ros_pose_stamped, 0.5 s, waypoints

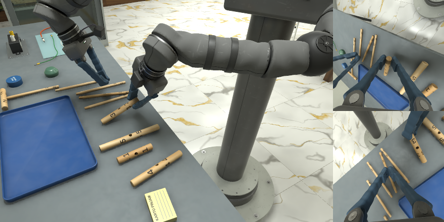R 414 -438 70, -21 35 -91, 91 42 -5, 0. L 443 -299 57, -14 -46 -88, 39 79 -48, 16. Camera 952 50 526, -69 -33 -64, -44 90 1
right_pose: {position: {x: 0.4142, y: -0.4381, z: 0.0698}, orientation: {x: -0.531, y: -0.821, z: -0.092, w: 0.186}}
right_gripper: {position: 0.0000}
left_pose: {position: {x: 0.4430, y: -0.2988, z: 0.0573}, orientation: {x: -0.211, y: -0.945, z: 0.249, w: 0.021}}
left_gripper: {position: 0.0163}

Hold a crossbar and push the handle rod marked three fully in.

right_pose: {position: {x: 0.4138, y: -0.4385, z: 0.0696}, orientation: {x: -0.528, y: -0.827, z: -0.087, w: 0.174}}
right_gripper: {position: 0.0190}
left_pose: {position: {x: 0.4384, y: -0.3054, z: 0.0550}, orientation: {x: -0.184, y: -0.939, z: 0.290, w: 0.015}}
left_gripper: {position: 0.0088}
